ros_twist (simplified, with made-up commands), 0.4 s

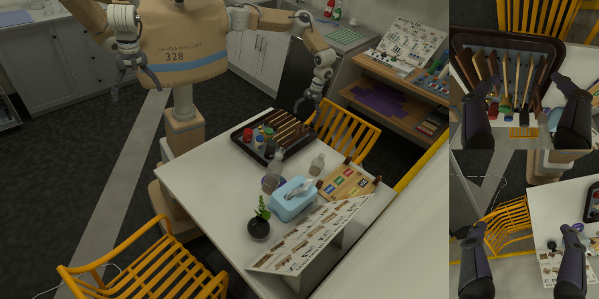R 336 -278 1406, 0 0 -100, 0 100 0, 126, tips 0 -74 146, 0 74 147. L 346 535 1056, 10 -24 -97, 93 38 0, 89, tips 0 56 146, 0 -50 147. Base. Camera 1127 -416 1947, -59 37 -72, 47 88 6

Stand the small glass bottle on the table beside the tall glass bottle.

right_twist: {linear: {x: 0.001, y: 0.001, z: 0.000}, angular: {x: 0.00, y: 0.00, z: 0.00}}
right_gripper: {position: 0.126}
right_thumb: {thumb_x: 0.000, thumb_y: 0.000, thumb_z: 0.000}
right_index: {index_x: 0.000, index_y: 0.000, index_z: 0.000}
left_twist: {linear: {x: 0.188, y: -0.083, z: 0.083}, angular: {x: -0.31, y: -0.18, z: 0.57}}
left_gripper: {position: 0.060}
left_thumb: {thumb_x: 0.000, thumb_y: -0.026, thumb_z: 0.000}
left_index: {index_x: 0.000, index_y: 0.036, index_z: 0.000}
cmd_vel: {linear: {x: 0.000, y: 0.000}, angular: {z: 0.000}}
